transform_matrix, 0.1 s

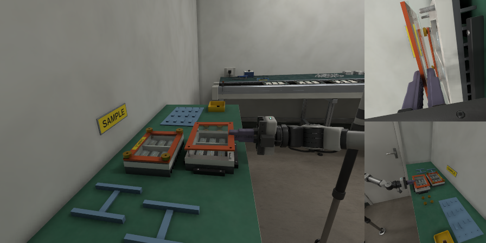R 711 25 75, 97 -24 -2, -2 0 -100, 8. Base. Camera 868 574 346, 0 -93 -36, -100 2 -6
matrix: -0.242 -0.021 0.970 0.711 -0.970 -0.003 -0.243 0.025 0.008 -1.000 -0.019 0.075; gripper: 0.008
base: 0.000 0.000 0.000

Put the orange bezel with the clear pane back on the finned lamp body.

matrix: -0.242 -0.013 0.970 0.712 -0.970 -0.005 -0.243 0.025 0.008 -1.000 -0.012 0.072; gripper: 0.000
